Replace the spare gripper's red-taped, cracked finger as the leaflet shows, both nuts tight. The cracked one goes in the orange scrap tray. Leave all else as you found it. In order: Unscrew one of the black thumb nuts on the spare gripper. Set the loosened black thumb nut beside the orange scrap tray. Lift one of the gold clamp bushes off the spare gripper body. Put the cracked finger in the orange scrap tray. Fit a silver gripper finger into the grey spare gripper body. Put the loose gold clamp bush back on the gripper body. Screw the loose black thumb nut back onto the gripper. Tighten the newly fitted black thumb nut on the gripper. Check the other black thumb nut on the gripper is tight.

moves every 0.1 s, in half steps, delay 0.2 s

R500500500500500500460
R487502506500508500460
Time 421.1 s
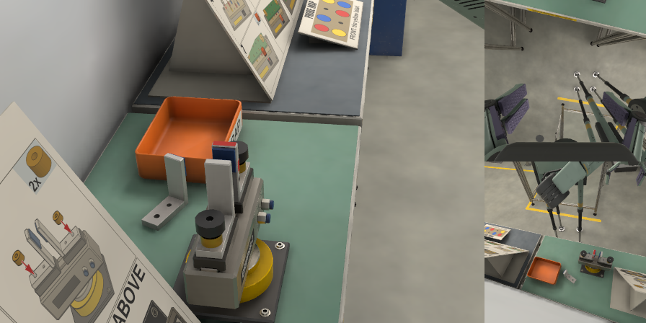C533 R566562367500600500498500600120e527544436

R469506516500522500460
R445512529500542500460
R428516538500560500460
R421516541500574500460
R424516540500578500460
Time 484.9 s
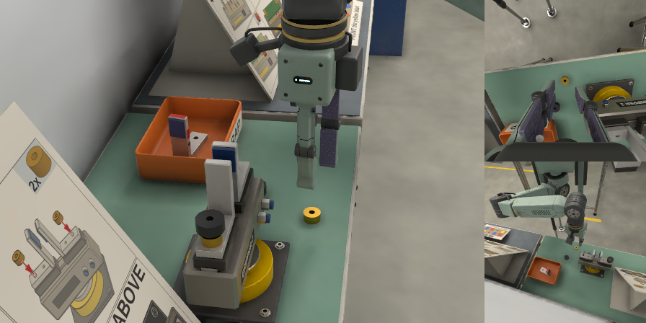C533 R513610414500600500474500403035e532568500

R500504500
hold
hold
R500518502
R500536502
R500544500
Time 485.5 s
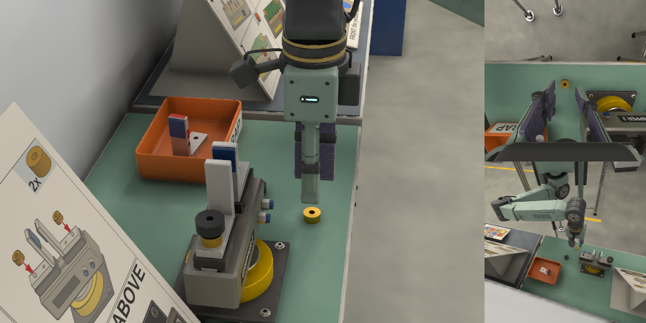C533 R513613414500600500484500401035e531572501

R498538500
R500528500
R500518500
hold
R500502500
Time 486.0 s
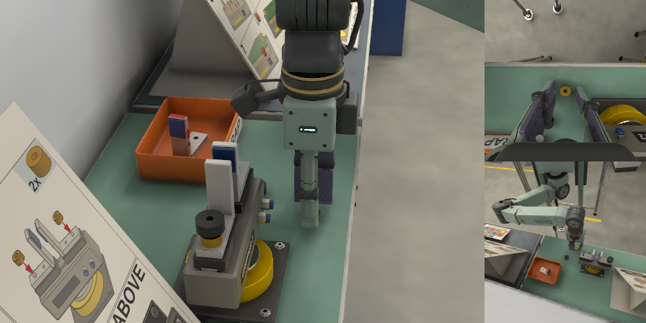C533 R513623414500600500484500401035e530576502

hold
hold
R500500500500500500464
hold
hold
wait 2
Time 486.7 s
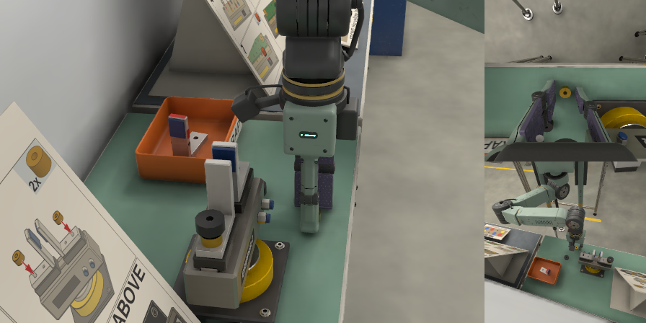C533 R513624414500600500484500401032e530576502

hold
hold
hold
hold
hold
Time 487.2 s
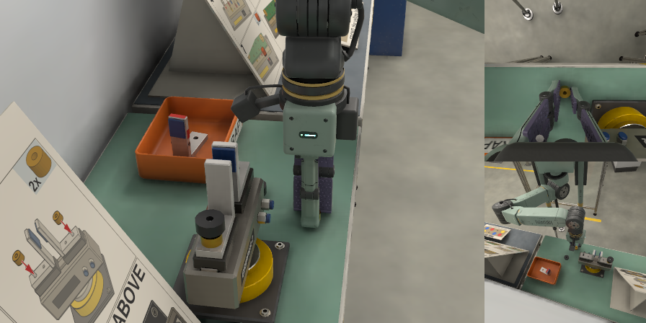C533 R513624414500600500484500401017e530576502

R500488500500496500500
R500464500500488500500
R500438500500470500500e511452493
R500420500500444500500e510450489
R498416498500428500500e502464484
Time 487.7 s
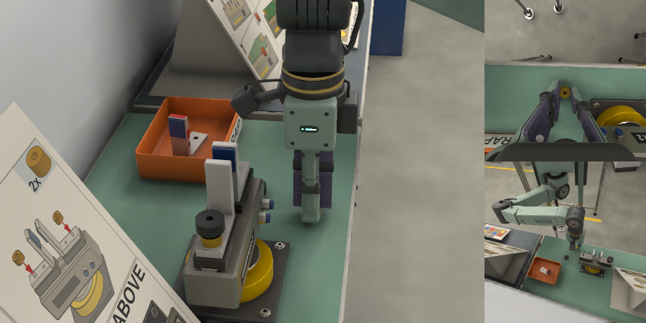C533 R513620414500600500487500401017e530575502

R493418495500420500500e503462482
R483426492502418500500e493470475
R475432488502418500500e490476470
R462442481500418500500e487476462
R449452475500418500500e478488454
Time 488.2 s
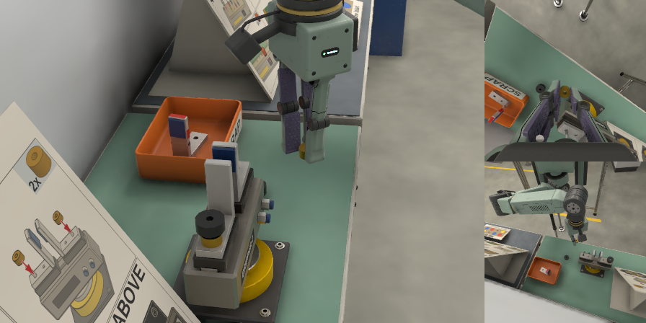C533 R511599413500600500548500412017e531564498

R440466469500422500500e477486448
R434478466500428500500e481484449
R444494470500442502500
R462518481499462504500
R481528491500480502500
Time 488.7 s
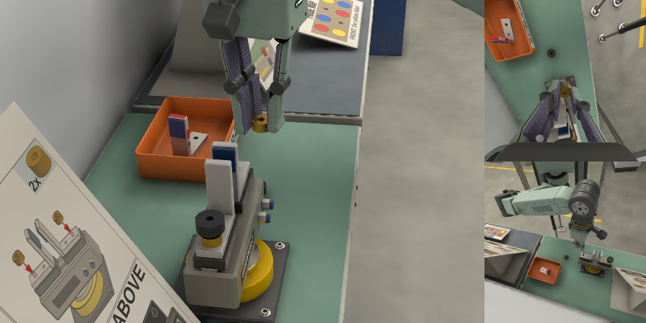C533 R498588406501600500594499466017e526559485

R494516499
R500504500
hold
hold
R500502500
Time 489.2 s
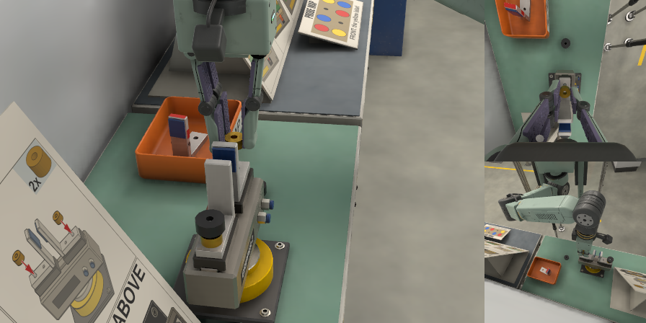C533 R493591404500600500599500484017e524562482

R500506498
R500508498
R500508500
R500510500
R500510500
hold
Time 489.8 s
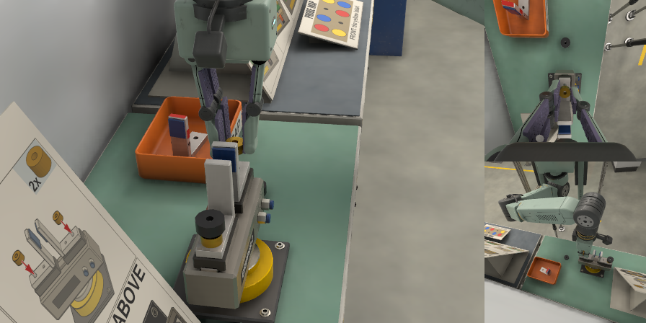C533 R493593404500600500599500484017e523563482

R500502500
hold
hold
R500510500
R500522500
R500524500
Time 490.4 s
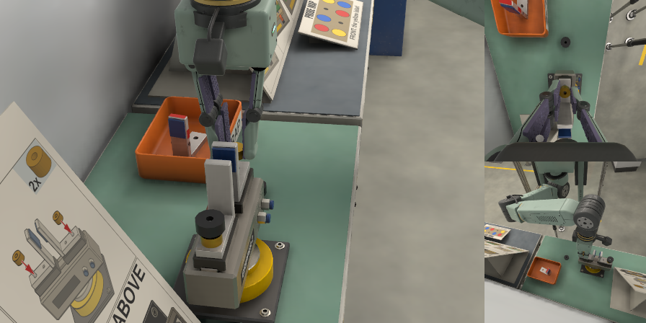C533 R492594404500600500599500483017e523563483

R500516500
R500506500
hold
R500502500
hold
R500502500500500500523
hold
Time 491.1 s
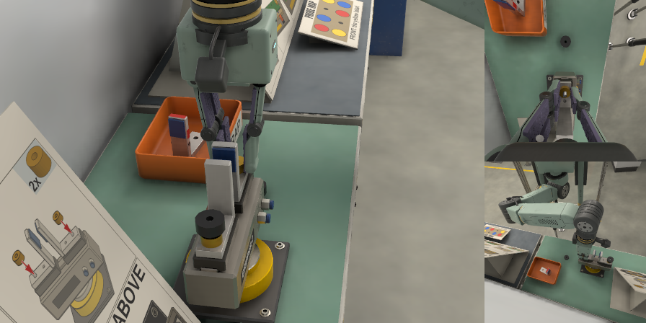C533 R492598404500600500599500483017e523565484

hold
hold
hold
hold
R500496500
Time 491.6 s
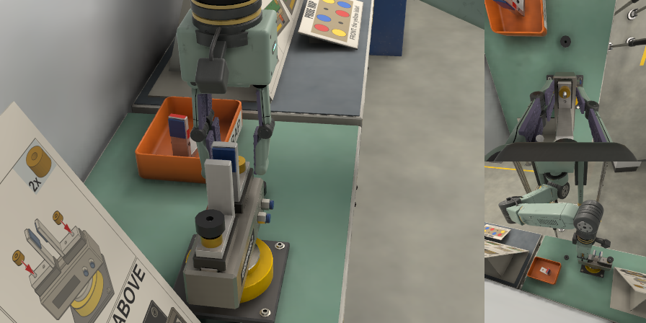C533 R493598404500600500599500483040e523566484

R500476500
R500454502500498500500
R503456519500486500500
R507472539500470500500e520484529
R509496562500450500500e531494555
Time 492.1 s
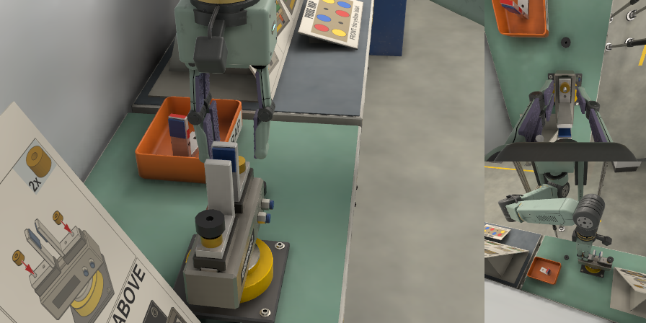C533 R493592404500600500599500485040e523563483

R514512575500434500500e539502570
R514534575500424500500e536516572
R511550562500422500500e535516564
R508568546500420500500e529520553
R506576529500426498500e519522537
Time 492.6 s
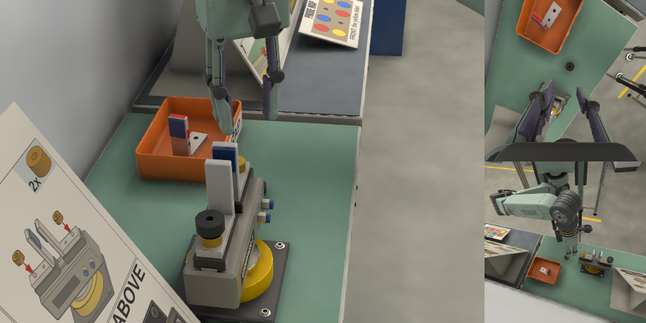C533 R496595421499600500592501538040e531563496

R504574515500440498500e507528523
R501558504500460500500
R500532498500478500500
hold
R500500500
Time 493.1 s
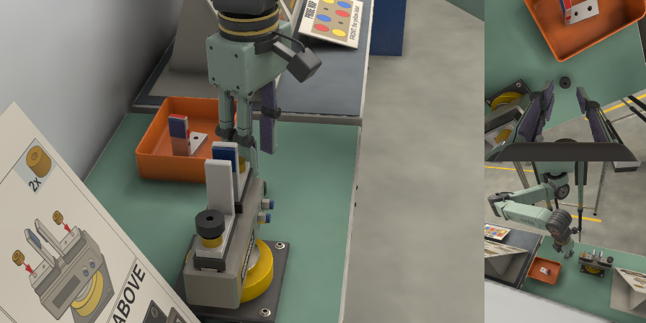C533 R497612426500600500560500580040e535570506

hold
R500502500
R500518502
R500536502
R500542502
R498538500
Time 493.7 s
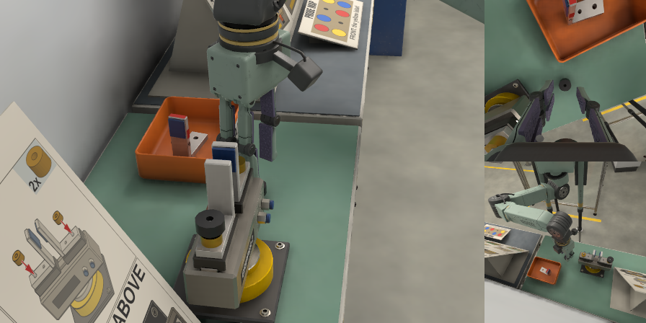C533 R497615426500600500559500581040e535571506

R500530500
R500518500
R500508500
hold
hold
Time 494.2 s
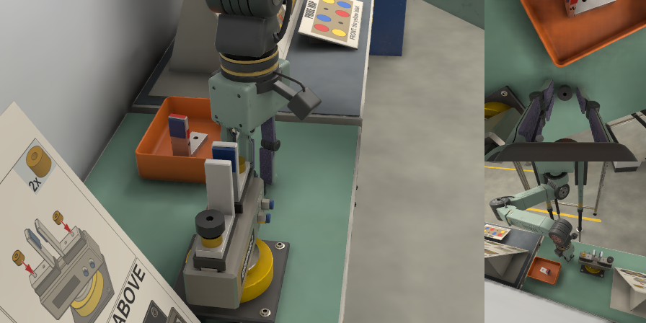C533 R496623426500600500559500581040e534576507

R500500500500500500460
hold
hold
hold
hold
hold
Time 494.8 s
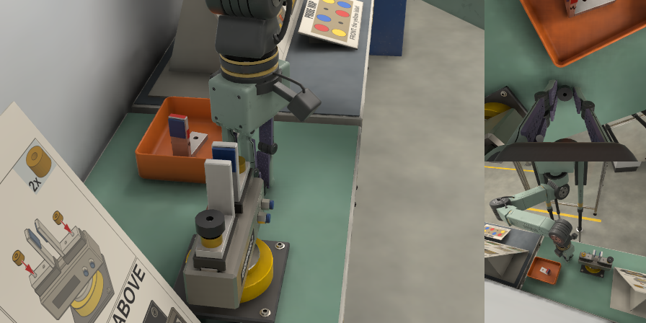C533 R496623426500600500559500581025e534576507

hold
hold
R500496500
R500476500500494500500
R500450500500486502500
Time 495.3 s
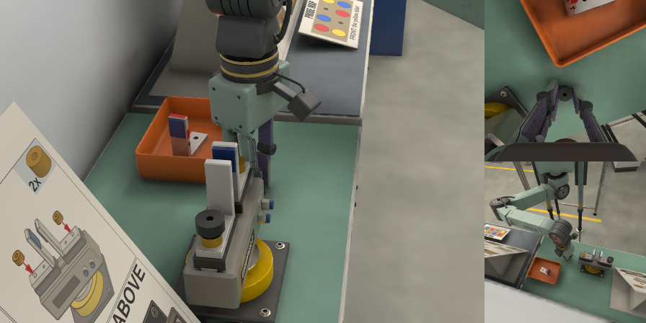C533 R496623426500600500559500581024e534576507

R500422500500466502500e508452489
R500402498502444500500e509436481
R498398486502430500500e496450469
R494404469500424500500e478472456
R489416446500420498500e463478436
